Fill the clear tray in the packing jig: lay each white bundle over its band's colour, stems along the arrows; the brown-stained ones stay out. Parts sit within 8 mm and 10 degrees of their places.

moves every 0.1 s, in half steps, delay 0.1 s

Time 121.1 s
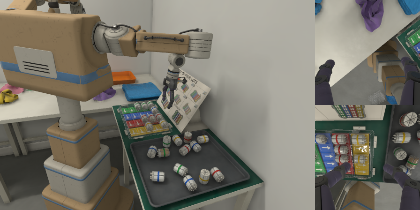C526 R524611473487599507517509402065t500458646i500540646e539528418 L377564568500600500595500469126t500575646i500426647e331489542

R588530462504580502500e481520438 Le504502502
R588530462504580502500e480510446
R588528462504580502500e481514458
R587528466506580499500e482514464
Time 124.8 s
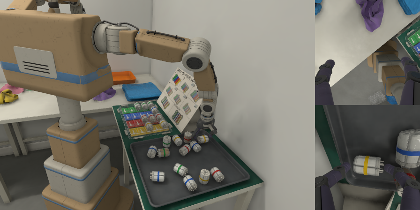C526 R570648455510597524406517471066t500458646i500541647e538533418 L377564568500600500595500469126t500575646i500426647e331490542

Rt500505500i500495500
Rt500505500i500495500
Rt500505500i500495500
Rt500505500i500495500
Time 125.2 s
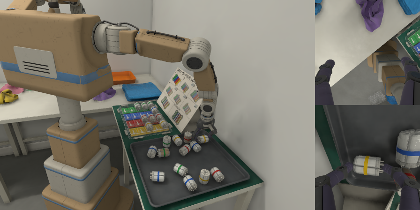C526 R570648455510597524406517471052t500466646i500534647e538533418 L377564568500600500595500469126t500575646i500426647e331490542

Rt500501500i500495500
Rt500502500i500498500
Rt500506499i500492499
Rt500510498i500487497
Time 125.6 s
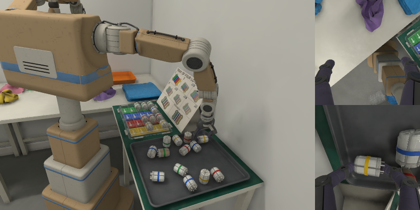C526 R570648455510597524406517471048t500468646i500532647e538533418 L377564568500600500595500469126t500575646i500426647e331490542

R498492500t500511497i500485496
R498478500t500512497i500484496
R494456501
R484426504500492502500e483486444
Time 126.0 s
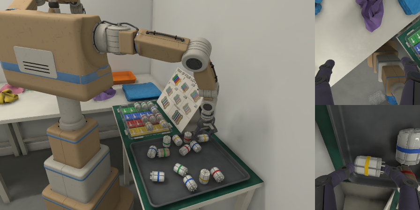C526 R570644455510597524406517472046t500469646i500531646e537532413 L378564568500600500595500469126t500575646i500426647e331490542

R471404511500480502500e481482444 Le504498502
R442418525496458504500
R418448538495438507500
R403472549495428507500
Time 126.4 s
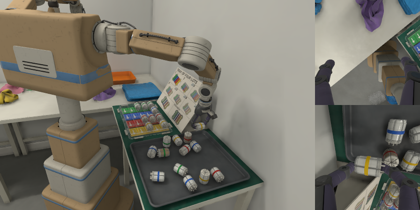C526 R556628462499597524421514440046t500469646i500531646e534529405 L377564568500600500595500469126t500575646i500426647e331489542

R397486552495424507500
R397494552493424507500
R397496550493426505500
R397498548493426505500
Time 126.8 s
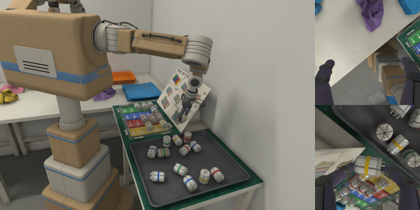C526 R534627473485598513466507406046t500469646i500531646e538529415 L377564568500600500595500469126t500575646i500426647e331489542

R397498550493426505500
R399504550492428503500
R403512547494430501500
R420524537494442501500e493514614
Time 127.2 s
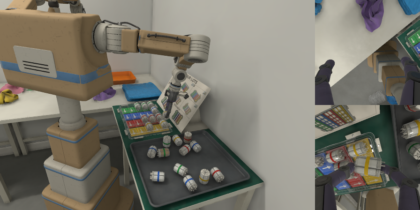C526 R513630483480598498518502402046t500469646i500531646e540532438 L377564568500600500595500469126t500575646i500426647e331489542

R439534527496458500500
R466532516498476500500
R486526504500492500500
R498514498
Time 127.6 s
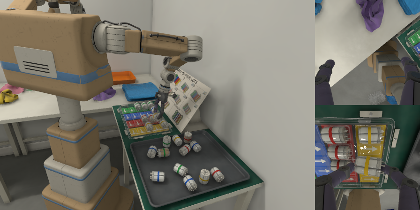C526 R507637486481598493533500406046t500469646i500531646e538535451 L377564568500600500595500469126t500575646i500426647e331489542

hold
hold
hold
R496506498
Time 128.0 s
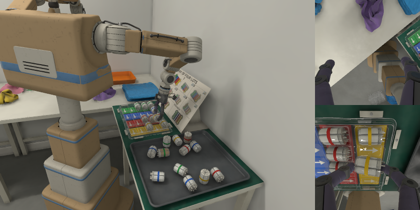C526 R507637486481598494533500406046t500469646i500531646e538535451 L377564568500600500595500469126t500575646i500426647e331489542

R496518498
R498528498
R498532500
R498530498
